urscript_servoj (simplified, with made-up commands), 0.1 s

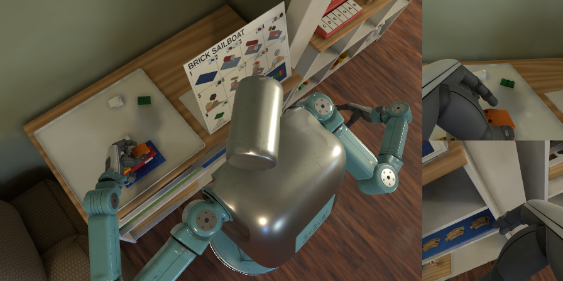R joints -53 -2 83 113 120 -93 -5, 78 -421 738, 26 79 -55, 76 -52 -40, 96, tips 15 -12 123, 21 106 124, 4 106 125. L joints 129 102 -92 138 114 -46 45, 444 236 910, -6 -75 -65, -100 8 0, 23, tips 16 -20 124, 15 -71 126, 7 -45 64. Torso joints 78. Base. Camera 99 328 1823, 22 -29 -93, -69 -72 6
right: servoj([-0.9209, -0.0388, 1.4508, 1.9676, 2.0997, -1.6168, -0.0806])
right: rq_move(0)
right: set_thumb([0.015, -0.012, 0.123])
right: set_index([0.021, 0.106, 0.124])
right: set_middle([0.004, 0.106, 0.125])
left: servoj([2.2566, 1.7845, -1.5983, 2.4105, 1.9966, -0.8006, 0.7820])
left: rq_move(195)
left: set_thumb([0.016, -0.020, 0.124])
left: set_index([0.015, -0.071, 0.126])
left: set_middle([0.007, -0.045, 0.064])
set_torso([0.078])
set_base([0.000, 0.000, 0.0000])

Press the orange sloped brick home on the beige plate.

left: servoj([2.2650, 1.8394, -1.5747, 2.4460, 2.0272, -0.8294, 0.7712])
left: set_index([0.015, -0.073, 0.126])
left: set_middle([0.007, -0.043, 0.070])
set_base([0.000, 0.000, -0.0001])
